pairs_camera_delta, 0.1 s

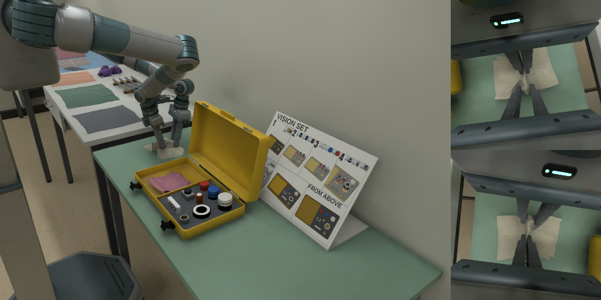R -279 -19 1575, 18 82 55, 51 40 -76, 3. L -229 -30 1598, -21 91 35, -51 -41 76, 24. Base. Camera 743, 1 -88 -47

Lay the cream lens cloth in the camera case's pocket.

R: position x=+0 y=+0 z=+0 rotation rx=+0.1 ry=+0.0 rz=+0.0 grip=+3 | L: position x=+14 y=-11 z=+5 rotation rx=+0.0 ry=-0.1 rz=-0.1 | base forward=+0 left=+0 turn_left=+0.0
